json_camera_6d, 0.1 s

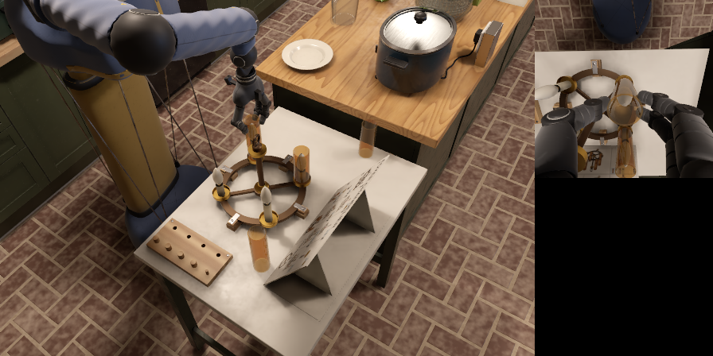R -51 -178 1529, 6 64 77, 64 -61 46, 43, tips 0 -33 176, 15 32 178, -15 32 178. Base. Camera 1255, -7 -64 -77
{"arm": {"position": [-0.051, -0.178, 1.529], "rotation": [-0.763, -0.467, 0.446, 0.643, -0.613, 0.459], "gripper": 0.043, "thumb": [0.000, -0.033, 0.176], "index": [0.015, 0.032, 0.178], "middle": [-0.015, 0.032, 0.178]}, "base": [0.000, 0.000, 0.000]}

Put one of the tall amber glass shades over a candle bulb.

{"arm": {"position": [-0.050, -0.174, 1.532], "rotation": [-0.763, -0.467, 0.446, 0.643, -0.613, 0.458], "gripper": 0.028, "thumb": [0.000, -0.022, 0.173], "index": [0.015, 0.023, 0.176], "middle": [-0.015, 0.023, 0.176]}, "base": [0.000, 0.000, 0.000]}
